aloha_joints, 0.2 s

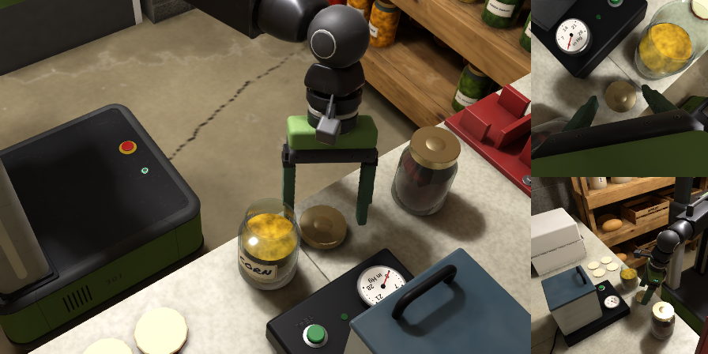R joints 74 171 -15 -77 50, 194 -738 36, -18 -29 -94, -85 53 0, 90. Torso joints 627. Camera -189 -1098 759, 38 50 -78, 82 -57 3
[1.293, 0.171, -0.260, -1.341, 0.869, 0.82, 0.627]

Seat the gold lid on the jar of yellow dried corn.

[1.293, 0.171, -0.261, -1.341, 0.869, 0.82, 0.609]
